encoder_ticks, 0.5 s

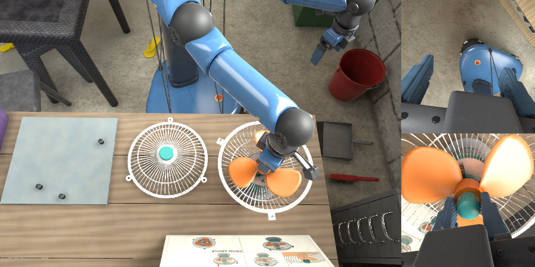R joints -18 53 44 0 -97 166, 680 -21 178, 0 0 -100, -53 85 1, 36. L joints 25 0 115 0 -114 -12, 388 360 101, 0 0 -100, 23 -97 0, 94. Torso joints 778. Base. Camera 826 -278 918, -35 15 -92, 36 93 2
1845,2646,2554,2052,943,3938,36,2334,2044,3352,2048,749,1917,94,778,0,0,2048

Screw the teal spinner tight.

1844,2643,2560,2048,945,3857,42,2333,2044,3352,2048,749,1917,94,778,0,0,2048
